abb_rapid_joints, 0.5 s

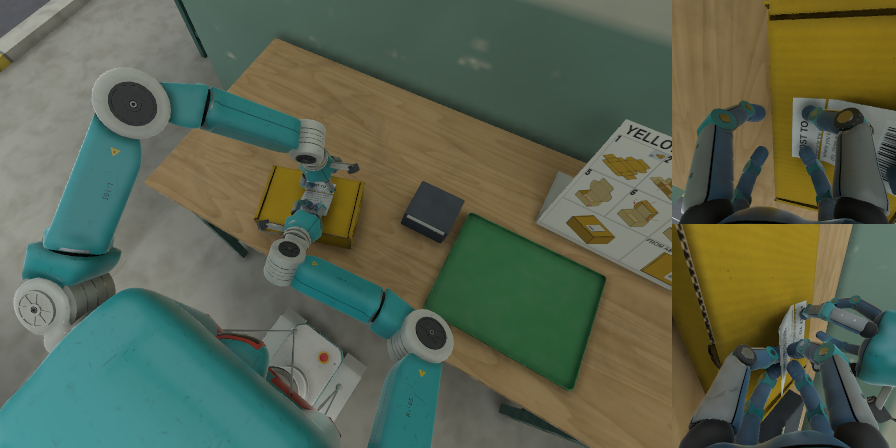R joints 70 5 -69 99 14 -87 121, 457 134 910, 74 32 -59, 66 -49 57, 8, tips 0 -8 121, 13 0 122, 0 13 122, -8 0 121. L joints 117 38 -126 88 112 -50 127, 549 175 901, 21 8 -98, -36 -92 -15, 53, tips 0 33 123, 33 0 123, 0 -34 123, -32 0 123. Torso joints 394. Base. Camera 232 -130 1632, 29 25 -92, 59 -81 -4
T_ROB_R: MoveAbsJ [70.5,5.4,-69.4,99.0,14.1,-86.6,120.5], vmax, fine, tool0;
T_ROB_R: g_MoveTo 8.2;
T_ROB_R: Set_thumb [0.0,-8.4,121.5];
T_ROB_R: Set_index [13.4,0.0,122.1];
T_ROB_R: Set_middle [0.0,13.2,122.0];
T_ROB_R: Set_ring [-8.2,0.0,121.2];
T_ROB_L: MoveAbsJ [116.8,38.4,-125.5,88.3,112.1,-49.5,126.8], vmax, fine, tool0;
T_ROB_L: g_MoveTo 53.1;
T_ROB_L: Set_thumb [0.0,32.7,123.2];
T_ROB_L: Set_index [33.3,0.0,123.2];
T_ROB_L: Set_middle [0.0,-33.8,123.3];
T_ROB_L: Set_ring [-32.4,0.0,122.8];
Set_torso [393.8];
Set_base [0.0,0.0,0.0];

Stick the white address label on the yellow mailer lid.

T_ROB_R: MoveAbsJ [70.5,5.4,-69.3,99.0,14.2,-86.6,120.5], vmax, fine, tool0;
T_ROB_R: g_MoveTo 42.0;
T_ROB_R: Set_thumb [0.0,-30.0,122.5];
T_ROB_R: Set_index [23.3,0.0,123.1];
T_ROB_R: Set_middle [0.0,23.4,123.0];
T_ROB_R: Set_ring [-34.7,0.0,123.4];
T_ROB_L: MoveAbsJ [116.4,38.1,-126.0,88.5,111.4,-48.7,127.4], vmax, fine, tool0;
T_ROB_L: g_MoveTo 56.8;
T_ROB_L: Set_thumb [0.0,36.0,123.3];
T_ROB_L: Set_index [31.4,0.0,122.6];
T_ROB_L: Set_middle [0.0,-31.8,122.7];
T_ROB_L: Set_ring [-34.8,0.0,123.8];
